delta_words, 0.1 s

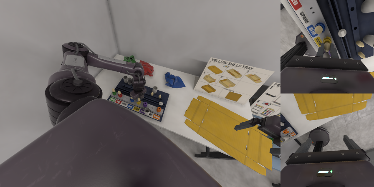R 448 402 50, 0 100 0, 72 0 -69, 110. L -14 641 361, 0 100 0, 80 0 60, 19. Base. Head 44 57. Camera 1542, 0 84 54, 100 0 0

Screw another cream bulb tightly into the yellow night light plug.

R right 0 L right 0 tipaway 0 open 12 B500500500 E499500
